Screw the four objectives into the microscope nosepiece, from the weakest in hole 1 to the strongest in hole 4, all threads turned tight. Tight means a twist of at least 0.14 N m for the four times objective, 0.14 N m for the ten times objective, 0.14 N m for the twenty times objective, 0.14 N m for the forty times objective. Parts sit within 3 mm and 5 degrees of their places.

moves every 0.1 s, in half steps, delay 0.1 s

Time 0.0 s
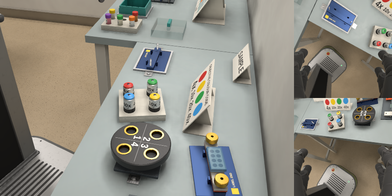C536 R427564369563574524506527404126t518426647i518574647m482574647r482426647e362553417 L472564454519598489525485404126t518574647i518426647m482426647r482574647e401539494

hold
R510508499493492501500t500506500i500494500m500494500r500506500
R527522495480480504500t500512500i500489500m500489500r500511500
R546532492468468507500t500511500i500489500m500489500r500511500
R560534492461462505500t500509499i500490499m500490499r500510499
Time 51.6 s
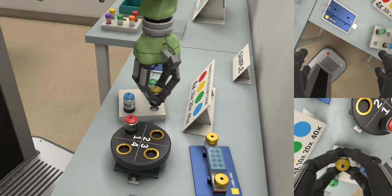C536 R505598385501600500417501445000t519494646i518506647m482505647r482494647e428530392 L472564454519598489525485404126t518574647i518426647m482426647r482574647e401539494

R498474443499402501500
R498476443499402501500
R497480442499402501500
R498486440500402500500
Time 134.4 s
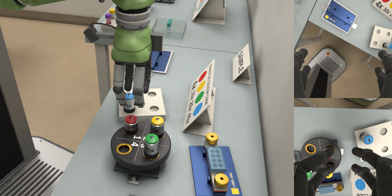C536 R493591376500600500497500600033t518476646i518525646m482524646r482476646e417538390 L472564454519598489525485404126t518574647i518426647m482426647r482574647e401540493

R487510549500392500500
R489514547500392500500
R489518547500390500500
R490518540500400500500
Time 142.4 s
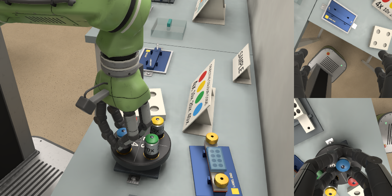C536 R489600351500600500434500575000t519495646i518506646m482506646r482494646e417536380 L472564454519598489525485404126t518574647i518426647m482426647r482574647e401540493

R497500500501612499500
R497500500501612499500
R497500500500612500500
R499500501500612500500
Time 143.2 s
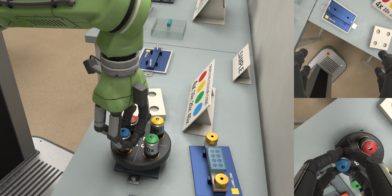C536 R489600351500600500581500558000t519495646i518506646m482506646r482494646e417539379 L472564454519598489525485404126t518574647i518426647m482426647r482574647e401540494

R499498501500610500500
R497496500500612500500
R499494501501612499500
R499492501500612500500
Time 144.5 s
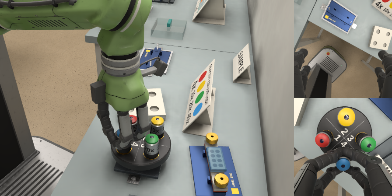C536 R489599351500600500560500420000t519495646i518506647m482506646r482495646e417541379 L472564454519598490525485404126t518574647i518426647m482426647r482574647e401539494

R499488501499474499500t500496499i500502498m500502499r500497499
R499484501500450500500t500491500i500508500m500508501r500491501
R499488501500420500500t499491501i500509501m500510501r500491501
R496496501500396500500t499493501i500508501m500509501r500492501
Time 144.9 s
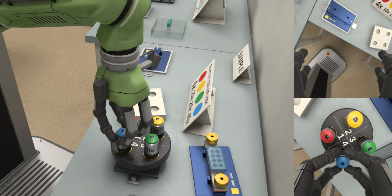C536 R489597351501600500585499447009t519487646i518512646m482512646r482487646e417540379 L472564454519598489525485404126t518574647i518426647m482426647r482574647e401539494

R496502501501386501500t500497500i500504500m500504500r500497500
R499500501501382501500t500499500i500501500m500501500
R497500500500380500500r500501500
R497500500499380499500m500499500
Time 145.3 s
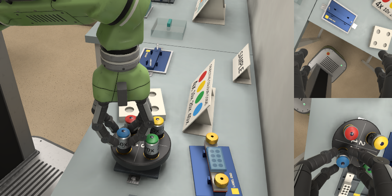C536 R489597351500600500595500532016t518484647i518516646m482516647r482484647e417539379 L472564454519598489525485404126t518574647i518426647m482426647r482574647e401540493

R497500500499382501500
R499498501499382501500
R499498501500382500500
R499500501500382500500
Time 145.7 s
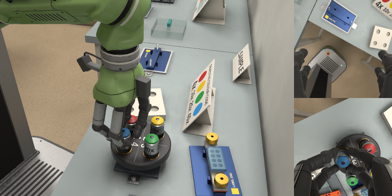C536 R489597351500600500535500594016t518484647i518516647m482515647r482485647e417538379 L472564454519598489525485404126t518574647i518426647m482426647r482574647e401540494

R499498501500382500500
R499498501500382500500
R497498500500382500500
R497498500500382500500
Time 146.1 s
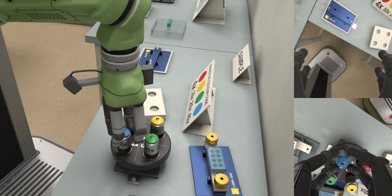C536 R489597351500600500450500586016t518484647i518516647m482515647r482485647e418536379 L472564454519598489525485404126t518574647i518426647m482426647r482574647e401540493

R497498500500380500500
R499500501500382500500
R499498501499382499500
R499498501499382499500
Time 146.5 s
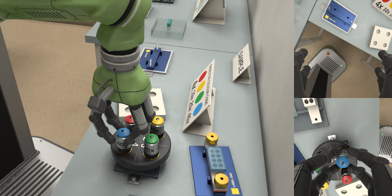C536 R489597351500600500401500515016t518484647i518516647m482515647r482485647e417534379 L472564454519598489525485404126t518574647i518426647m482426647r482574647e401540494

R497498500500380500500
R497498500500382500500
R499498501500382500500
R499498501500380500500
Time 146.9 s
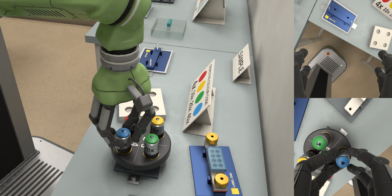C536 R489597351500600500426500432016t518484647i518516647m482515647r482485647e417532379 L472564454519598489525485404126t518574647i518426647m482426647r482574647e401540494

R499498501500382500500
R497500500500382500500
R497504500500382500500
R497508500500390500500
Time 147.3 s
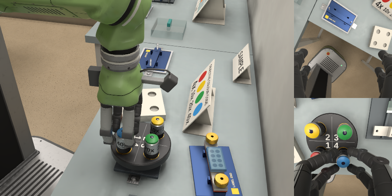C536 R489598351500600500506500400016t518484647i518516647m482515647r482485647e418530379 L472564454519598489525485404126t518574647i518426647m482426647r482574647e401540494

R499504501500432500500
R499500501500476500500
hold
hold
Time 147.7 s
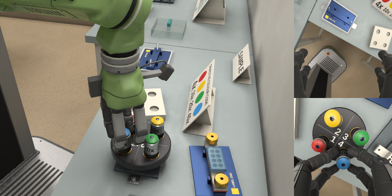C536 R489599351500600500536500407016t518484647i518516647m482515647r482485647e418529379 L472564454519598489525485404126t518574647i518426647m482426647r482574647e401540493

Rt500503500i500497500m500497500r500503500
Rt500505500i500495500m500495500r500505500
Rt500505500i500495500m500495500r500505500
Rt500505500i500495500m500495500r500505500
Rt500505500i500495500m500495500r500505500
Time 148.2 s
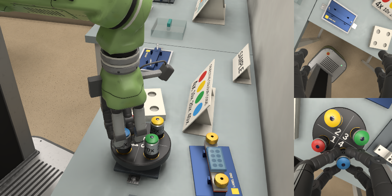C536 R489599351500600500536500407005t518490647i518511647m482510647r482490647e418529379 L472564454519598489525485404126t518574647i518426647m482426647r482574647e401540494

Rt500505500i500495500m500495500r500505500
Rt500501499i500498499m500498499r500502499
Rt500505498i500492497m500492497r500507497
Rt500509496i500487494m500487494r500512494
Rt500511495i500485493m500485493r500515493
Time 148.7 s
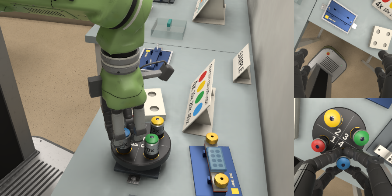C536 R489599351500600500536500407000t519494646i518507646m482506646r482494646e418529379 L472564454519598489525485404126t518574647i518426647m482426647r482574647e401540494

R499498501501502499500t500509496
R497498500500518497500t500506498i500491496m500491496r500509496
R499496499499542499500
R500498500500572500500
R500498500500596500500
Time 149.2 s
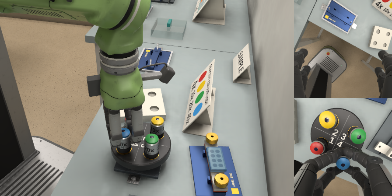C536 R489599351500600500514500401000t519495646i518507646m482506646r482494646e417531379 L472564454519598489525485404126t518574647i518426647m482426647r482574647e401540494

R499498499500608500500t499506497i500490496m500490496r500510496
R499498499500610500500t499507496i500489495m500488495r500511495
R499498501500612500500t499508496i500487494m500487494r500512494
R499498501500612500500r500513494
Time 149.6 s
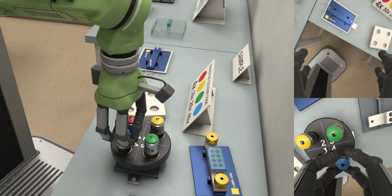C536 R489599351500600500439500421000t519495646i518506646m482506646r482494646e417533379 L472564454519598489525485404126t518574647i518426647m482426647r482574647e401540493

R497498500500610500500
R497498500500610500500
R499498501499612499500m500487494
R499498501500612500500
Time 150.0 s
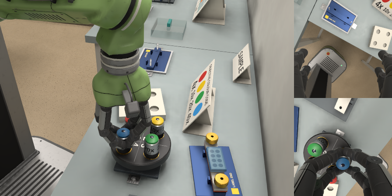C536 R489599351500600500400500492000t519495646i518506646m482506646r482494646e417535379 L472564454519598489525485404126t518574647i518426647m482426647r482574647e401540494

R497498500500612500500
R499498499500610500500
R499498501500610500500
R499498501500612500500
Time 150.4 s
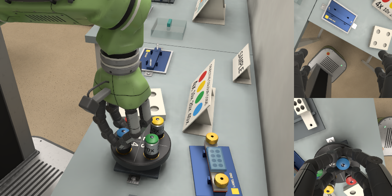C536 R489599351500600500427500569000t519495646i518506646m482506646r482495646e417537379 L472564454519598489525485404126t518574647i518426647m482426647r482574647e401540494

R499498501500610500500
R497498500500610500500
R497498500500612500500
R499498501500612500500
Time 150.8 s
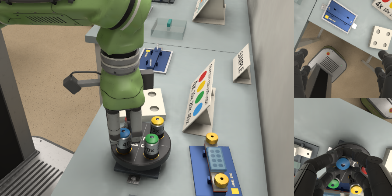C536 R489599351500600500502500600000t519495646i518506646m482506646r482495646e417538379 L472564454519598489525485404126t518574647i518426647m482426647r482574647e401540494

R499498501500610500500
R499498501501610499500
R497498500501610499500
R497498500500610500500
